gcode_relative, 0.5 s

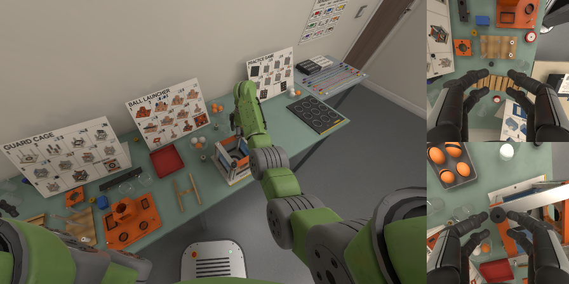R 638 -164 171, 0 -1 -100, -98 -18 0, 31, tips 18 -24 146, 18 23 146, -18 23 146, -18 -23 146. L 232 617 284, 0 -1 -100, -89 -46 0, 30, tips 18 23 146, 18 -23 147, -18 -23 147, -18 23 146. Base. Camera 106 -3 834, 58 -4 -81, -6 -100 0

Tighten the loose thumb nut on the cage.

T1 G91 G1 X-13.0 Y-12.5 Z0.0 A-0.1 B0.0 C61.7 S30.9
T2 G91 G1 X0.0 Y0.0 Z0.0 A0.0 B0.0 C0.0 S30.6
